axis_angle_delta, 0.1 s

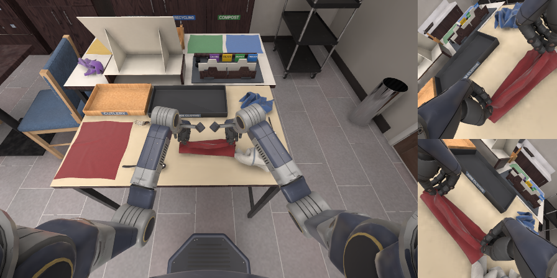R 517 -90 77, -19 -3 -98, 96 21 -19, 0, tips 15 41 125, 23 51 126, 3 51 126, -13 47 122, -27 49 109. L 521 101 64, -21 4 -98, -96 20 21, 0, tips 15 -43 122, 21 -56 125, 4 -54 124, -13 -52 122, -27 -53 109. Base. Head 0 56. Camera 105 0 706, 56 0 -83, 0 -100 0

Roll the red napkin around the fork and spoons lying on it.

right position: 0.5 -0.1 0.1; rotation: -0.56 0.83 0.01 1.0; thumb: 0.2 1.8 -0.7; index: -0.2 -1.0 -0.4; middle: 0.1 -0.6 -0.3; ring: 0.0 0.0 0.0; little: 0.0 0.0 0.0
left position: 0.5 0.0 0.0; rotation: 0.48 0.87 0.00 0.8; gripper: 0.0; thumb: 0.1 -0.8 -0.3; index: 0.0 0.6 -0.2; middle: 0.0 0.1 0.0; ring: 0.0 -0.1 0.0; little: 0.0 0.0 0.0
